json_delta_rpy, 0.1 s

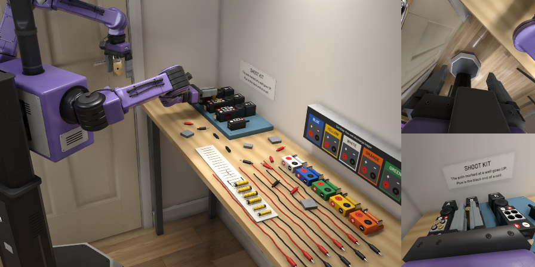R 731 -243 110, 88 -48 -7, -48 -88 0, 13. L 441 19 226, 0 0 -100, 0 -100 0, 94. Base. Camera -684 -1182 823, 72 51 -48, 58 -81 1

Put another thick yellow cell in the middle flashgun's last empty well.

{"right": {"position": {"x": -0.7, "y": 0.2, "z": -2.1}, "rotation": {"roll": 0.1, "pitch": -0.4, "yaw": 0.0}, "grip": 0.00}}
